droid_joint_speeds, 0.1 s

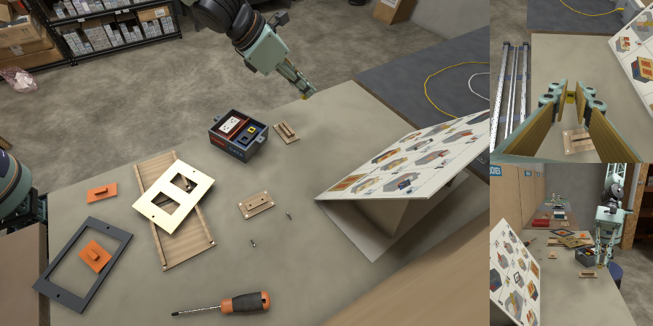R joints 19 52 83 -127 0 -59, 1113 -369 128, 67 -23 -71, -25 -96 8, 17. Torso joints 140. Base. Camera 689 -809 570, 25 52 -82, 89 -45 -1

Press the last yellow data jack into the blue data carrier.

[0.04, -0.04, 0.03, 0.31, -0.14, -0.44, 1.00, 0.000, 0.000, 0.000, 0.00]
